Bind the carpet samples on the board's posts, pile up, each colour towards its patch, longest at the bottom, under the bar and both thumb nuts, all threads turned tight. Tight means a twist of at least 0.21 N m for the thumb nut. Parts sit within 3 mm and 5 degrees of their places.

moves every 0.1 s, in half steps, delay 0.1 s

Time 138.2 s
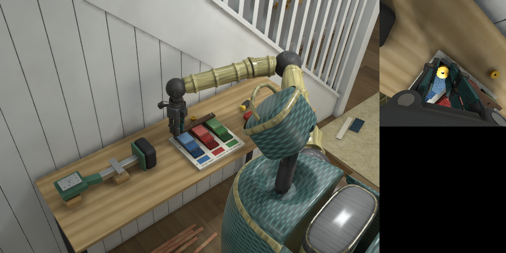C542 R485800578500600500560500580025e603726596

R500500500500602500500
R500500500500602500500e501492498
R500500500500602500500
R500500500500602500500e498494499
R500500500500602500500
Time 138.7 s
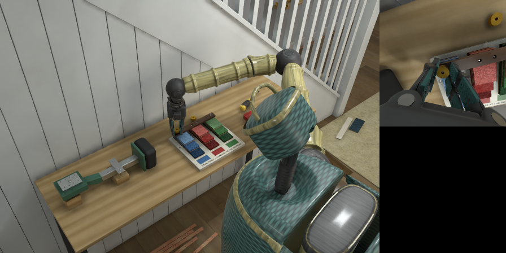C542 R485801578500600500600500498025e603723596

R500500500500602500500e497490497
R500500500500602500500e498496499
R500500500500602500500
R500500500500602500500e497488497
R500500500500602500500
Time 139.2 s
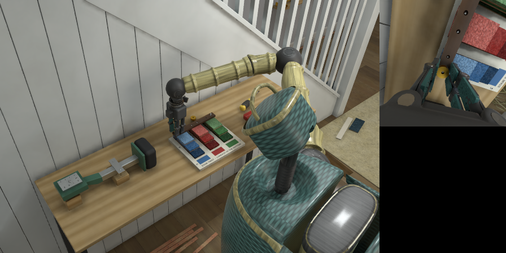C542 R485801578500600500556500417025e602721595

R500500500500602500500e497490497
R500500500500600500500
R500500500500600500500e497492497
R500500500498602499500
R500500500498602499500e497490497
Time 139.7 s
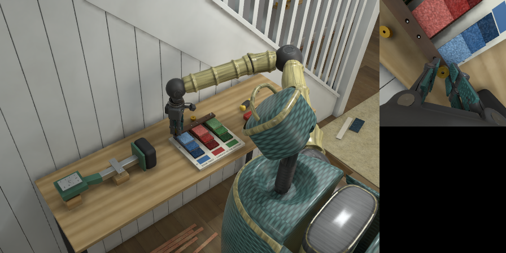C542 R485801578499600500466500406025e602718595

R500500500500602500500e497490497
R500500500500602500500e497490497
R500500500500602500500
R500500500500602500500e495486496
R500500500500602500500e497490497
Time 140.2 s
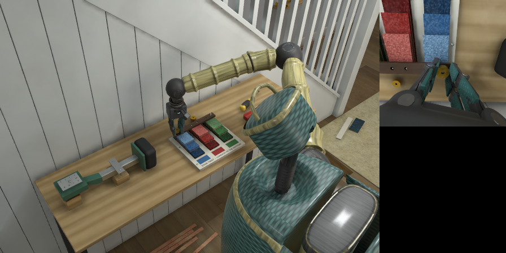C542 R485801578500600500404500473025e601714594

R500500500500602500500
R500500500500602500500e494484495
R500500500500594500500
R500500500500560500500e497494497
hold
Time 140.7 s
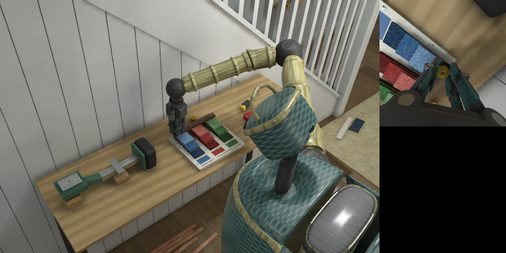C542 R485801578500600500419500558025e600710593

hold
hold
R500500500500500500511
hold
hold
hold
